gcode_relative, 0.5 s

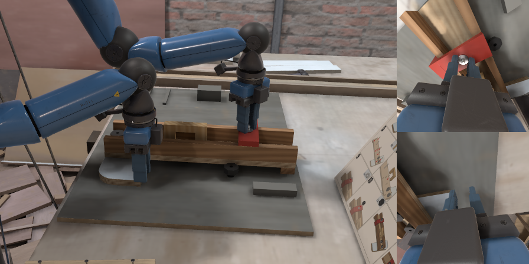R 360 40 879, 0 -1 -100, 14 -99 1, 29. L 563 264 913, 0 0 -100, -57 -82 0, 23. Base. Camera 654 -749 1411, -19 87 -46, 98 22 2

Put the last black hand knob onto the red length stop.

T2 G91 G1 X-0.6 Y-0.8 Z17.3 A0.0 B0.0 C1.0 S37.8
